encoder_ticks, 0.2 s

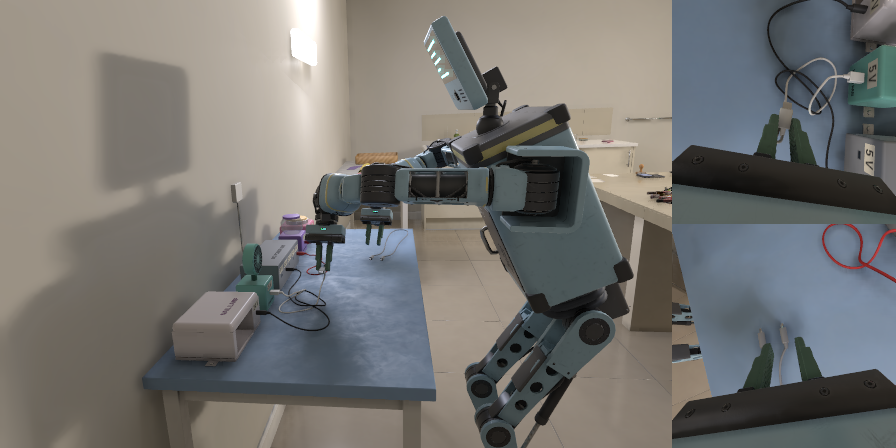R joints 126 75 -123 112 -64 45 -59, 437 -302 57, 12 56 -82, 98 -21 0, 30. L joints 117 -4 -108 60 86 -98 -34, 565 48 84, 4 46 -89, 99 -12 -1, 16. Torso joints 425. Base. Camera 352 1270 519, 13 -96 -24, -99 -13 -4
3478,2905,649,3326,1319,2559,1376,30,3377,2007,815,2731,3032,931,1658,16,425,0,0,2048

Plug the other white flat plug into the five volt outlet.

3476,2904,648,3325,1320,2558,1374,30,3375,1993,800,2721,2998,968,1562,0,426,0,0,2048
